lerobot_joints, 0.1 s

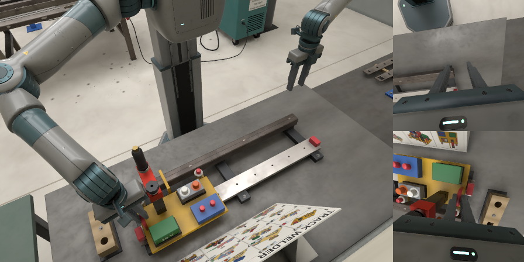R joints 69 66 -90 88 -87 67 21, 570 -478 107, 1 18 -98, -3 -98 -18, 12. L joints 90 59 -111 134 75 -75 75, 424 284 177, 0 0 -100, 4 100 0, 50. Torso joints 829. Base. Camera 926 -448 835, -58 30 -76, 51 86 -5
{"right_j1.pos": 69.5, "right_j2.pos": 66.3, "right_j3.pos": -89.6, "right_j4.pos": 87.5, "right_j5.pos": -87.2, "right_j6.pos": 67.1, "right_j7.pos": 20.7, "right_grip.pos": 9, "left_j1.pos": 89.8, "left_j2.pos": 58.9, "left_j3.pos": -110.9, "left_j4.pos": 134.1, "left_j5.pos": 74.7, "left_j6.pos": -75.2, "left_j7.pos": 75.1, "left_grip.pos": 39, "t1.pos": 829.1, "forward.pos": 0.0, "left.pos": 0.0, "turn_left.pos": 0.0}

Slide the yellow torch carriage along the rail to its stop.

{"right_j1.pos": 69.5, "right_j2.pos": 66.3, "right_j3.pos": -89.6, "right_j4.pos": 87.6, "right_j5.pos": -87.9, "right_j6.pos": 67.1, "right_j7.pos": 21.6, "right_grip.pos": 27, "left_j1.pos": 89.8, "left_j2.pos": 58.9, "left_j3.pos": -110.8, "left_j4.pos": 134.1, "left_j5.pos": 74.7, "left_j6.pos": -75.2, "left_j7.pos": 75.1, "left_grip.pos": 39, "t1.pos": 829.0, "forward.pos": 0.0, "left.pos": -0.2, "turn_left.pos": -0.1}
